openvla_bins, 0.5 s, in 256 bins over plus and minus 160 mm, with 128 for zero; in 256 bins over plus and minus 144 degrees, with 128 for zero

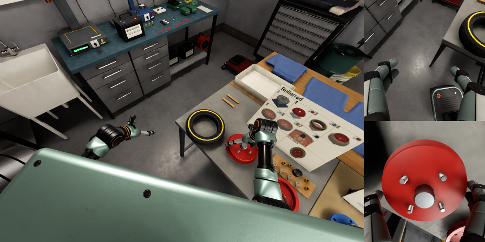R 351 148 770, -1 52 86, 99 10 -5, 126, tips 0 -89 136, 12 88 138, -12 88 138. L -211 38 730, 25 -8 97, 92 34 -21, 107, tips 0 63 145, 12 -61 147, -12 -62 147. Base. Camera 797, 0 -51 -86

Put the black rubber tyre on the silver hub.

128 116 109 128 128 128 255 128 120 121 128 136 123 128 136 124 128 128 128 128 128 128 216 128 128 128 128 128 128 128 128 128 128 128 128
